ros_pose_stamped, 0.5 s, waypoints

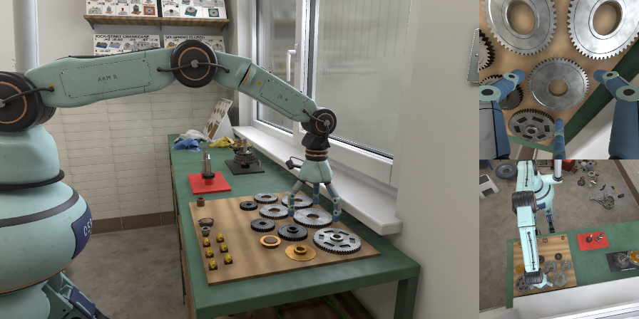R 662 -31 41, 0 0 -100, 100 -5 0, 118, tips 0 -67 147, 58 34 146, -58 34 147. Base. Camera 257 -753 403, 25 93 -26, 97 -26 -2
pose: {position: {x: 0.6619, y: -0.0309, z: 0.0409}, orientation: {x: -0.724, y: -0.690, z: -0.002, w: 0.001}}
gripper: {position: 0.1184}
thumb: {thumb_x: 0.0000, thumb_y: -0.0671, thumb_z: 0.1466}
index: {index_x: 0.0581, index_y: 0.0336, index_z: 0.1463}
middle: {middle_x: -0.0585, middle_y: 0.0337, middle_z: 0.1466}
base: {forward: 0.0000, left: 0.0000, turn_left: 0.000}

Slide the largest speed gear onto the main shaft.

pose: {position: {x: 0.6604, y: -0.0304, z: 0.0221}, orientation: {x: -0.724, y: -0.690, z: -0.002, w: 0.001}}
gripper: {position: 0.1182}
thumb: {thumb_x: 0.0000, thumb_y: -0.0664, thumb_z: 0.1466}
index: {index_x: 0.0579, index_y: 0.0331, index_z: 0.1464}
middle: {middle_x: -0.0576, middle_y: 0.0329, middle_z: 0.1464}
base: {forward: 0.0002, left: -0.0002, turn_left: 0.000}
